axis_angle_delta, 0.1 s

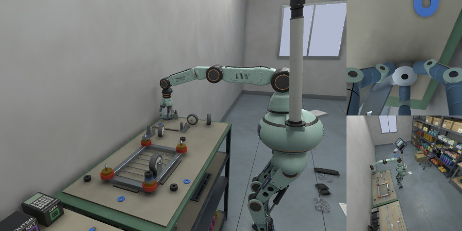R 710 -22 26, 4 0 -100, 95 -32 4, 31, tips 0 -23 145, 21 11 145, -21 13 146. Base. Camera 23 1389 607, 39 -86 -34, -92 -40 -4

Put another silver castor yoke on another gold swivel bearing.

position: -1.2 0.0 0.0; rotation: 0.15 0.99 0.00 2.5; gripper: 1.6; thumb: 0.0 0.4 -0.2; index: -0.9 -0.3 -0.3; middle: 0.9 -0.6 -0.4
base: 0.0 0.0 0.0
